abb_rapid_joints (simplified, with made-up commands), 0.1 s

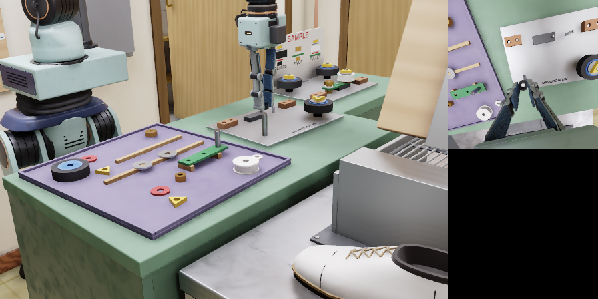R joints -22 42 -3 83 2 55 16, 570 198 96, 1 0 -100, -4 100 0, 21. Torso joints 428. Base. Camera 1318 -659 417, -67 65 -36, 71 71 -4
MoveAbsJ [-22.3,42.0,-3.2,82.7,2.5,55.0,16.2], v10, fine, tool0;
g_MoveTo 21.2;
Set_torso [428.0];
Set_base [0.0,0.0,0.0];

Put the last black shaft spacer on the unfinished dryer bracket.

MoveAbsJ [-23.7,43.0,-5.2,82.6,4.7,54.1,14.7], v80, fine, tool0;
g_MoveTo 17.0;
